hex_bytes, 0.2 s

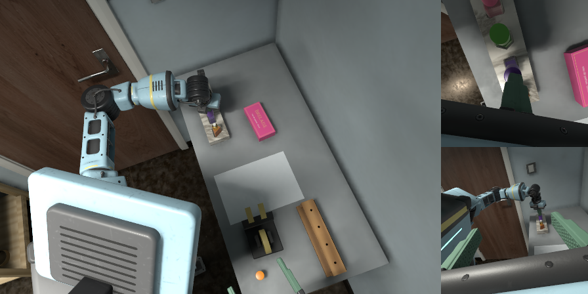R -5 730 -12, -48 7 88, 88 2 48, 110. L -164 1043 580, 2 98 21, 98 2 -19, 0. Base. Camera 1171, -10 92 37, 99 11 0

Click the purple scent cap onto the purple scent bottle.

8038048068008008000006898B87397BD85492CFFF800800800
